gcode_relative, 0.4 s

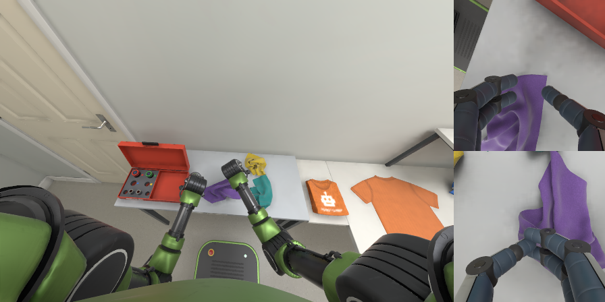R 503 1 72, 0 0 -100, -99 14 0, 0, tips 0 -1 142, 12 2 144, -12 1 145. L 413 187 66, -1 0 -100, 90 43 -1, 29, tips 0 24 145, 12 -22 147, -12 -22 147. Base. Camera 106 7 881, 59 5 -81, 8 -100 0

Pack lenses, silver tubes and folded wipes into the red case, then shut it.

T2 G91 G1 X3.0 Y-8.1 Z-27.3 A0.1 B0.3 C-0.6 S29.0
